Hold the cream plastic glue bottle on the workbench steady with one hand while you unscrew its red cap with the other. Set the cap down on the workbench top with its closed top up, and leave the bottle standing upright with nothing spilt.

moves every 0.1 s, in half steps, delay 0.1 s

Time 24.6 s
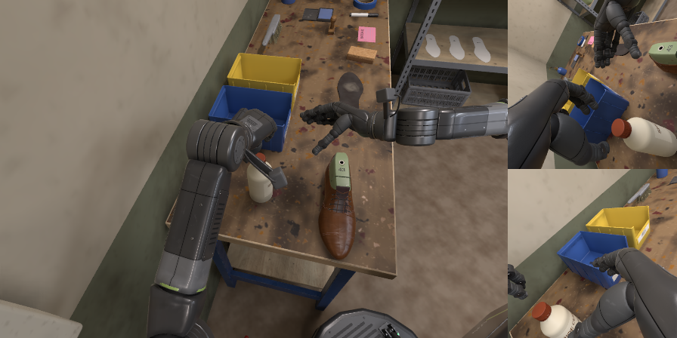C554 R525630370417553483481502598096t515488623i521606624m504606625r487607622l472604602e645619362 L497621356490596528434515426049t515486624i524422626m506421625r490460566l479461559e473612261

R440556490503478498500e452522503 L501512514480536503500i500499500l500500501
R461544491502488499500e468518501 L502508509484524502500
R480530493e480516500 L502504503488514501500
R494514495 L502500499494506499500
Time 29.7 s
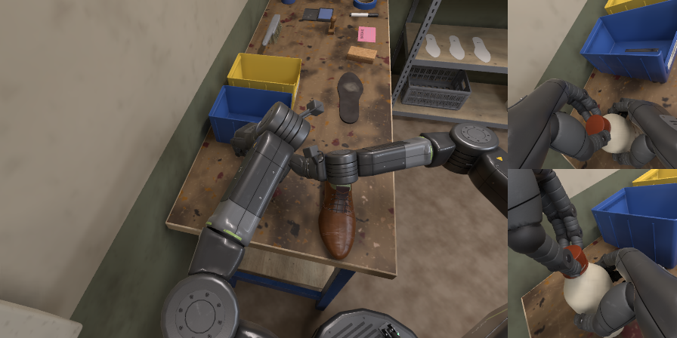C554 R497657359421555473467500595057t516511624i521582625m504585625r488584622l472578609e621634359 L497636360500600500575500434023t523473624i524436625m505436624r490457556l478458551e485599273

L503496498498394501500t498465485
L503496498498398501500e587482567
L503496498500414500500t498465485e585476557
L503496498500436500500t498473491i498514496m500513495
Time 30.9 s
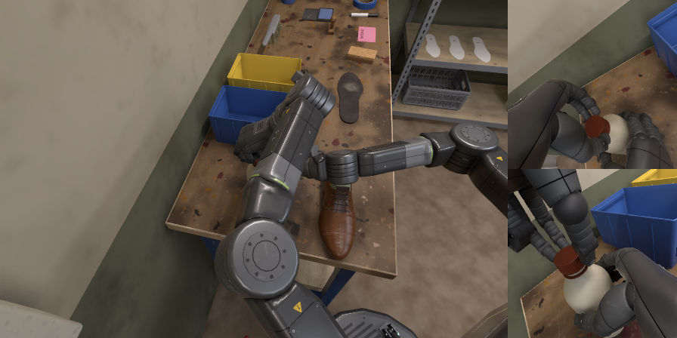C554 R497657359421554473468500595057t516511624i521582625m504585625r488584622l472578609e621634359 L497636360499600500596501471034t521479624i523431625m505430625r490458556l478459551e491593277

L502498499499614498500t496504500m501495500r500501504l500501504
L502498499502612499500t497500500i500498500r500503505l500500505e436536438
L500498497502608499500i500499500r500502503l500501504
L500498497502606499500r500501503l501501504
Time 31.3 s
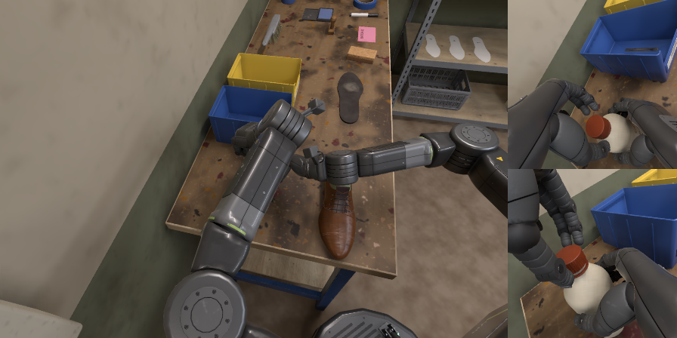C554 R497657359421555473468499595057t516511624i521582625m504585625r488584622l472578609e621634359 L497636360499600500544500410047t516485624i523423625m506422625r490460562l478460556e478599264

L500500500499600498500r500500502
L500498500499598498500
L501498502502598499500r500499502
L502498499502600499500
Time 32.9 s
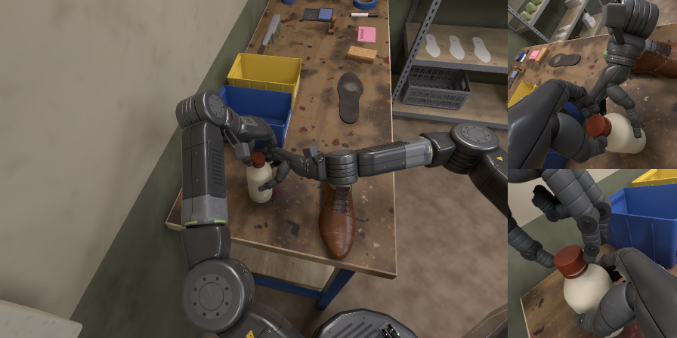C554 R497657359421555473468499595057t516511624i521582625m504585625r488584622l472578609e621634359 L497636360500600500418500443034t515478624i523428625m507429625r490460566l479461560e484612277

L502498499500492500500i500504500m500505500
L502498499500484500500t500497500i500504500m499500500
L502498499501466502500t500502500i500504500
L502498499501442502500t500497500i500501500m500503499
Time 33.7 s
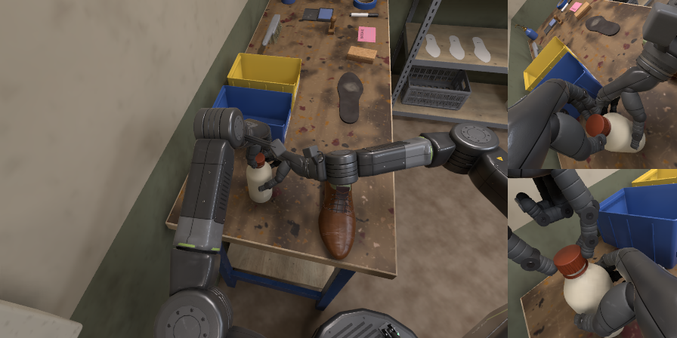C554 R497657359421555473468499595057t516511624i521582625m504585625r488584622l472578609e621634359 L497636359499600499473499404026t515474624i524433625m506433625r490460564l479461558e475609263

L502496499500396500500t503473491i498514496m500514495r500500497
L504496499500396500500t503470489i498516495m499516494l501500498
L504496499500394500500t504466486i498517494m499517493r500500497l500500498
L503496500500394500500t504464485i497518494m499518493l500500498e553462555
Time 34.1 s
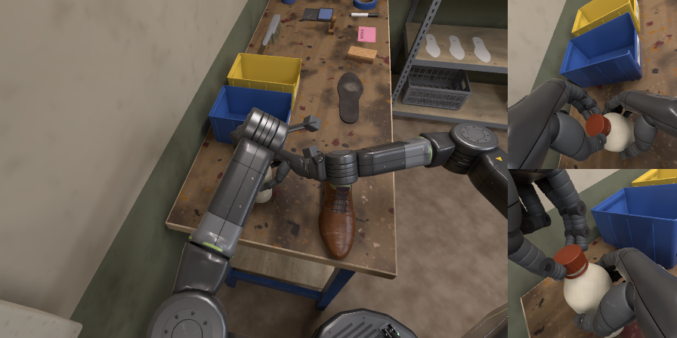C554 R497657359421555473468499595057t516511624i521582625m504585625r488584622l472578609e621635360 L497636359500600500546500411025t516474624i524434625m506434625r490460561l479460555e480600267

L503496500501392502500m500518492r500499497l500500498
L503496500501392502500r500499497l500499498
L502498499500394500500e579488573
L503498498499398498500
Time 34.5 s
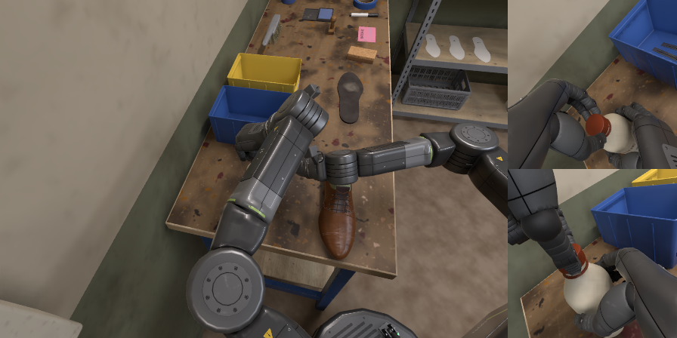C554 R497657359421555473468500595057t516511624i521582625m504585625r488584622l472578609e621634359 L497635360500600501595501469025t516474624i523434625m506434625r490459558l479460553e494595280

L503498498499416498500r499499499l500499499e576496555
L503500498497438500500e567492540
L503494498498468501500
L502490496500490500500t502465485r500498499e520488507
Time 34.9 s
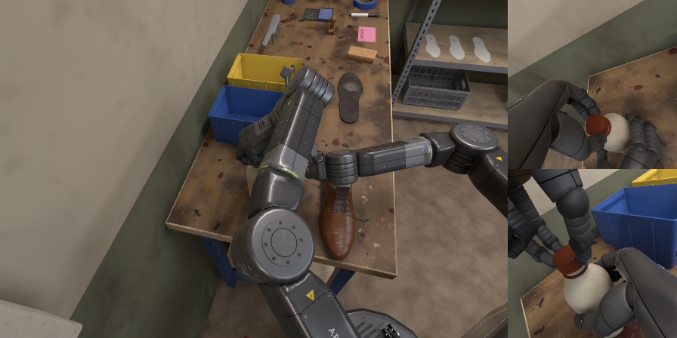C554 R497657359421555473468500595057t516511624i521582625m504585625r488584622l472578609e621634359 L498635360500600500597501523024t516473624i523433625m506434625r490458556l478459551e506594289

Rt499541489i499478496 L500494497e508492501
hold
L502498499500500500500
hold
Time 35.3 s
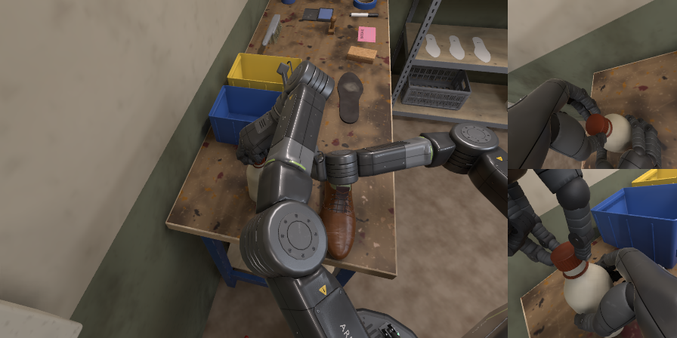C554 R497657359421555473468500595057t515511624i521582625m504585625r488584622l472578609e621634359 L498634360500600500597500525024t516473624i523433625m506434625r490457556l478458551e507592288

L500496497
L500482497
L496468498
L479458498
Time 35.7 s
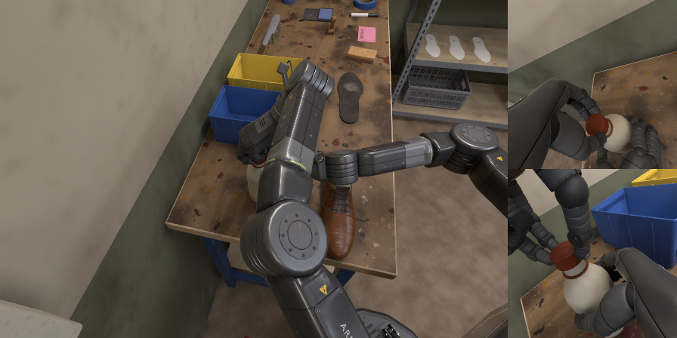C554 R497657359421555473468500595057t515511624i521582625m504585625r488584622l472578609e621634359 L497631360500600500597500525024t516473624i523433625m506434625r490457556l478458551e508591288

L456460498
L425476496
L402494496
L391502494
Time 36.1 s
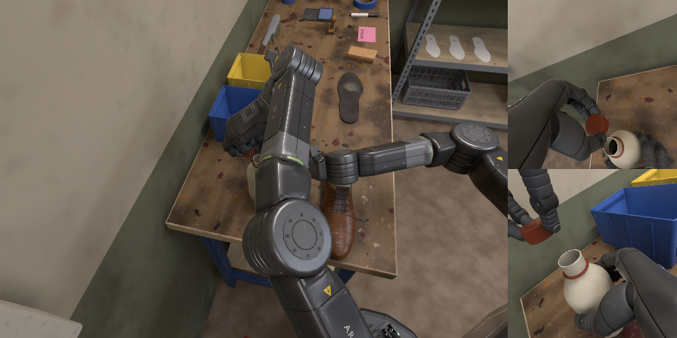C554 R497657359421554473468500595057t515511624i521582625m504585625r488584622l472578609e621634359 L486626360500600500597500525024t516473624i523433625m506434625r490457556l478458551e506592288

L391506494
L399524495t501465485
L410548497
L436574498
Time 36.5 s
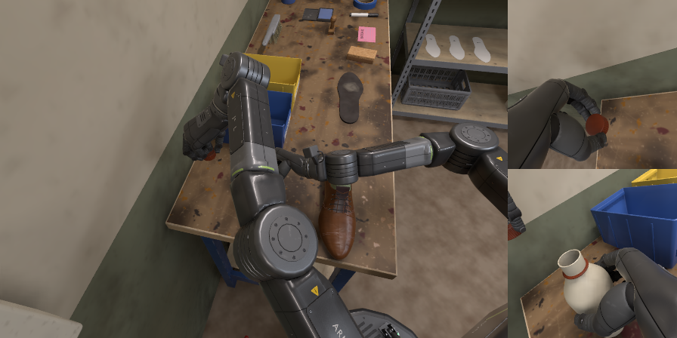C554 R497657359421555473468500595057t515511624i521582625m504585625r488584622l472578609e621634359 L463630359500600500597500525024t516473624i523433625m506434625r490457556l478458551e503599289

L462594499e468538494
L483604498
L496606498
L503606498
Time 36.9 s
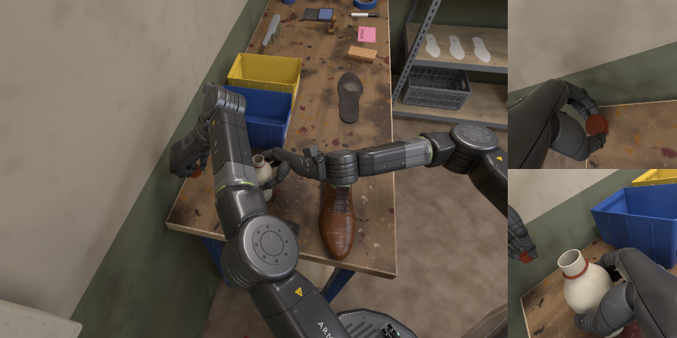C554 R497657359421555473468500595057t515511624i521582625m504585625r488584622l472578609e621634359 L455650359500600500597500525024t515473624i523433625m506434625r490457556l478458551e496607287

L503598498
L500580497
L502562499
L503542498
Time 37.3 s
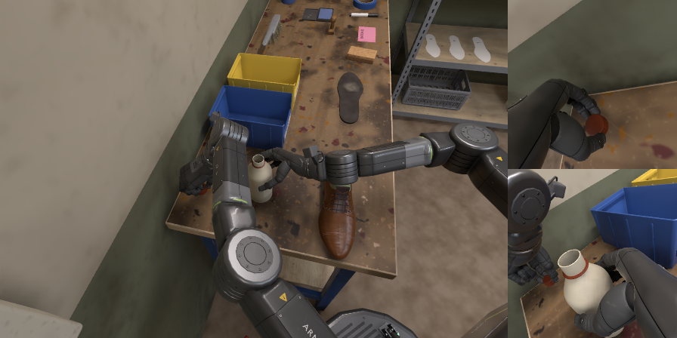C554 R497657359421555473468500595057t515511624i521582625m504585625r488584622l472578609e621634359 L455670359500600500597500525024t515473624i523433625m506434625r490457556l478458551e493616287

L503526498
hold
Rt501541489
hold
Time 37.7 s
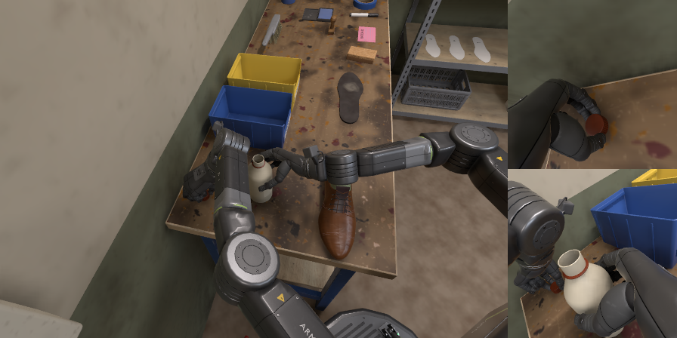C554 R497657359421555473468500595057t515511624i521582625m504585625r488584622l472578609e621634359 L455675359500600500597500525024t515473624i523434625m506434625r490457556l478458551e493618287

hold
Rt500530495i499484498m500489498r501496500 Lt501475491i499513496m500512495
Rt500509500i500495500m500497500r500499500 Lt500492498i500504499m500504499
Rt500499500i500501500m500501500r500501500l500501500 Lt500501500i500499500m500499500
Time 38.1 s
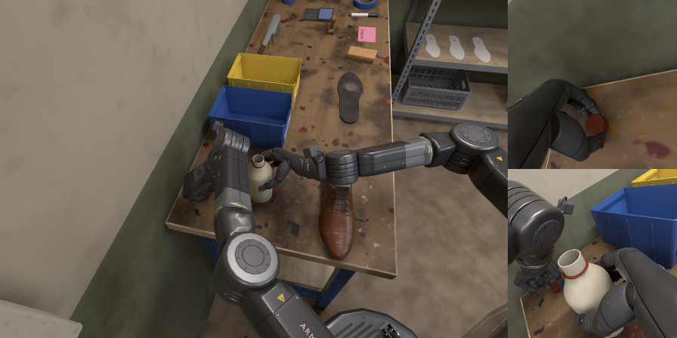C554 R497657359421555473468500595058t515510624i521582625m504585625r488584622l472578609e621634359 L455675359500600500597500525025t515474624i524434625m506434625r490457556l478458551e493618287

Rt500499500i500502500m500502500r500502500l500502500 Lt500501500i499498500m500499500
Rt500499500i500502500m500502500r500502500l500503500 Lt500501500i499498500m500498500
R502498499t499499500i500502500m500502500r500503500l500503500 Lt500501500i500498500m500498500
R510490503t499494499i500506500m500506500r500506500l500508500 L502486499t500506500i500494500m500494500r500501502l500501501
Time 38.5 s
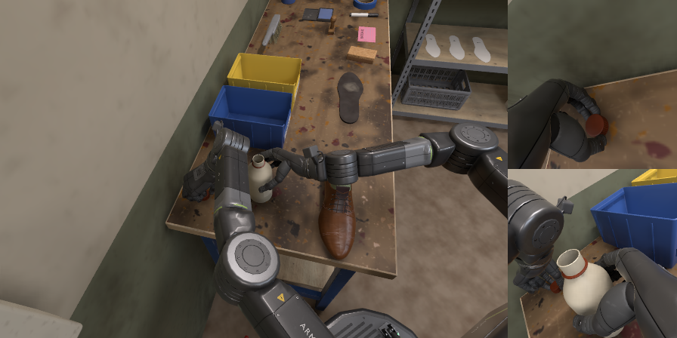C554 R497657359421555473468500595063t516508624i522584626m504587625r488586622l472581609e621635359 L455675359500600500597500525030t515476624i523431625m506431625r490457556l478458551e493618287

R521482504t499490499i499511500m500511500r500511500l500513498 L500470497t500512500i500488500m500488500r500502503e507482502
R534474509t500487500i499514500m500515500r500515500l500516496 L502450496501500502500r500502507l501502505
R543468511t500486500i500516499m500514500r500515500l500514494 L501434492505500504500t500506500i500494500m501494500r500500505l501501504
R552460516t500489499l500511494e550468510 L498428484514500509500r500501503
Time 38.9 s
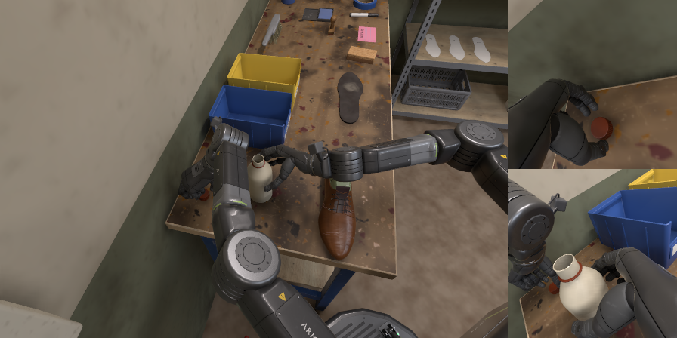C554 R502654361421555473468500595088t515496624i521598626m504600625r488599622l472595607e627632361 L455668359499600501597501525052t515487624i523420625m506420625r490459561l478460554e492612285

R559450519r500505500l500507496 L494428475524500515500t500501500i501499500m501499500r500500502l500500502
R558440517l500505497 L491432467529500519500t500506500i500493500m500493500r500500502
R551434515e528480501 L491436464529500519500t500511500i500489500m500488500r500500502l500500502e459456431
R544438512e540462500 L491444467526500515500r500500502l500500502e467462439
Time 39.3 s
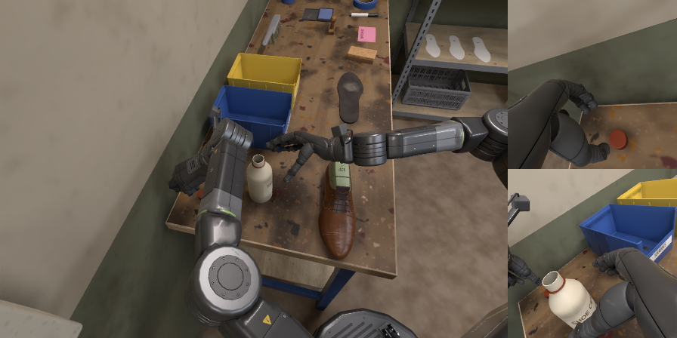C554 R513643365420554473468500595096t515488623i521606624m504606625r488607622l473601604e639625362 L453653354487598518596508526059t515490624i524416625m506416625r490459564l478461557e482601271

R538448511e536456498 L491452472522500513500
R526456508e523468498 L492460479514500509500r500501501
R516474505e516486498 L495472486r500501501l501500501
R510486503 L498484494501500502500
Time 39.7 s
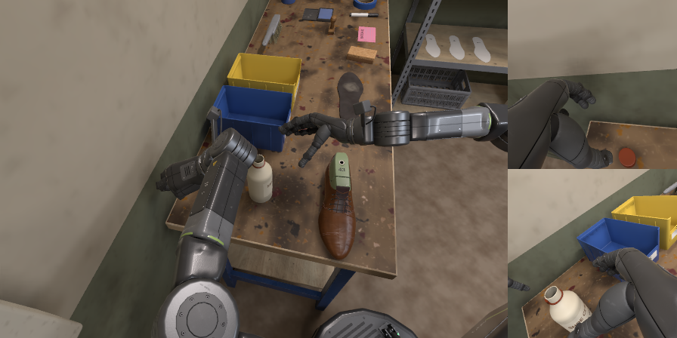C554 R520633367421554473468500595096t515488623i521606624m504606625r488607622l473602604e644618362 L451644349479593531596512527075t515498624i523409625m507408625r490459565l478461559e478596262

hold
hold
R500498497
hold
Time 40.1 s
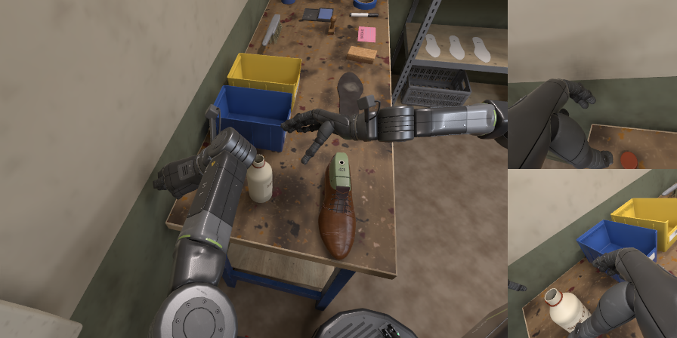C554 R521632368421554473468500595096t515488623i521606624m504606625r488607622l473602604e645618362 L451643349479593531595513527075t515498624i523409625m507408625r490460566l479461559e478596262

hold
hold
R500498497
hold
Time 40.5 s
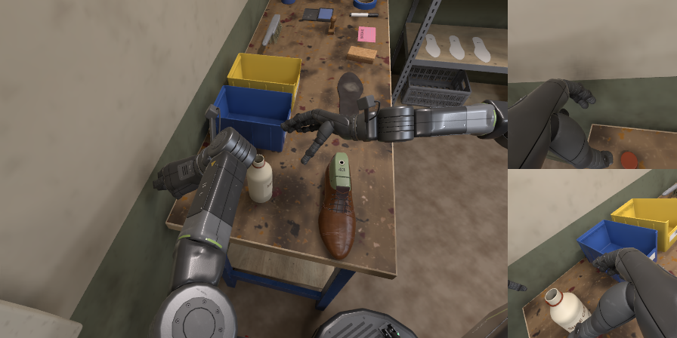C554 R520632367421554473468500595096t515488623i521606624m504606625r488607622l473602604e645618362 L451643349479593531595513527075t515498624i523409625m507408625r490460566l479461559e478596262

hold
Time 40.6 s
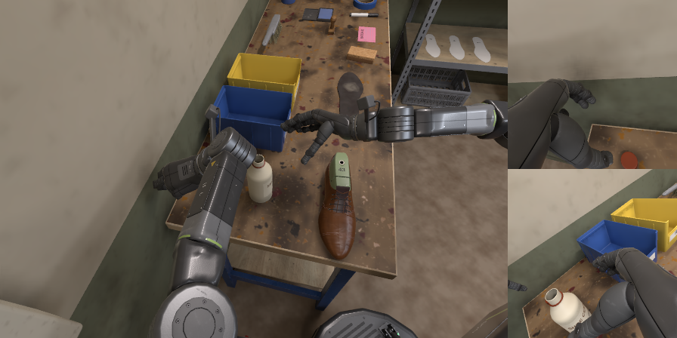C554 R520632367421554473468500595096t515488623i521606624m504606625r488607622l473602604e645618362 L451643349479593531595513527075t515498624i523409625m507408625r490460566l479461559e478596262

hold
hold
hold
hold
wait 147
done
